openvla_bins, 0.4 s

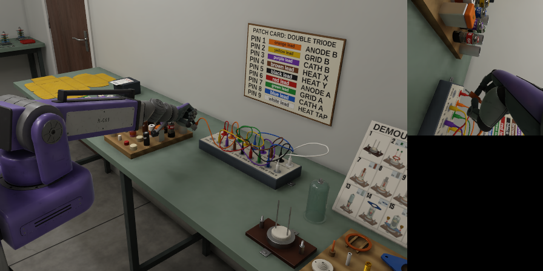R -21 -38 1443, 83 46 31, -6 -48 87, 0, tips 18 38 103, 19 59 104, 7 33 70, -8 29 64, -17 31 56. Base. Camera 708, 1 -90 -43

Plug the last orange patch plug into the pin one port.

155 124 139 115 164 77 0 128 128 128 128 128 128 128 128 128 128 128 128 128 128 128 128 128 128
